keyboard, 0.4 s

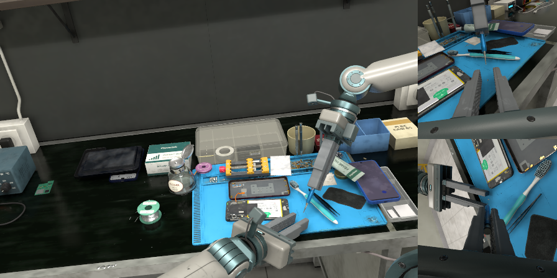R 182 610 760, -46 72 -52, 49 70 52, 10. L 128 671 703, 64 33 69, 73 0 -68, 22. Camera 690, -6 51 86, 99 12 0

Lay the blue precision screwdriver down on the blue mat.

R> x10 L> d1 r2 w1
